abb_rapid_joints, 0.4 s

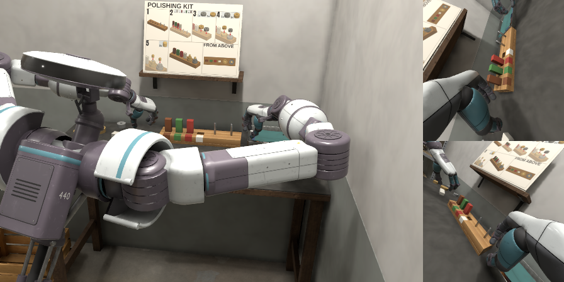R joints -47 121 79 89 127 -32 -40, 882 -248 909, 24 29 -93, 59 71 38, 25, tips 21 35 153, 30 80 155, 5 81 154. L joints 149 54 -115 120 51 -59 38, 778 213 902, 31 36 -88, -83 56 -6, 48, tips 21 -23 153, 29 -92 155, 6 -92 154. Torso joints 275. Base. Camera -619 -655 1582, 84 33 -43, 37 -93 3
T_ROB_R: MoveAbsJ [-47.0,121.5,79.2,89.4,127.4,-31.7,-39.9], vmax, fine, tool0;
T_ROB_R: g_MoveTo 24.9;
T_ROB_R: Set_thumb [21.3,35.4,153.2];
T_ROB_R: Set_index [29.7,80.4,154.7];
T_ROB_R: Set_middle [5.4,81.0,154.1];
T_ROB_L: MoveAbsJ [148.8,53.9,-114.6,119.8,50.6,-59.0,37.7], vmax, fine, tool0;
T_ROB_L: g_MoveTo 48.5;
T_ROB_L: Set_thumb [21.0,-23.5,153.1];
T_ROB_L: Set_index [29.5,-92.5,154.8];
T_ROB_L: Set_middle [6.1,-92.3,154.2];
Set_torso [275.0];
Set_base [0.0,0.0,0.0];

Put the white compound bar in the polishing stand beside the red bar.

T_ROB_R: MoveAbsJ [-46.9,121.5,79.2,89.4,127.4,-31.7,-39.8], vmax, fine, tool0;
T_ROB_R: Set_thumb [21.3,35.5,153.2];
T_ROB_R: Set_middle [6.1,81.7,154.0];
T_ROB_L: MoveAbsJ [149.1,57.9,-113.3,116.6,61.6,-59.1,38.1], vmax, fine, tool0;
T_ROB_L: g_MoveTo 48.3;
T_ROB_L: Set_thumb [21.1,-24.1,153.5];
T_ROB_L: Set_index [29.5,-91.7,154.8];
T_ROB_L: Set_middle [6.1,-92.5,154.2];
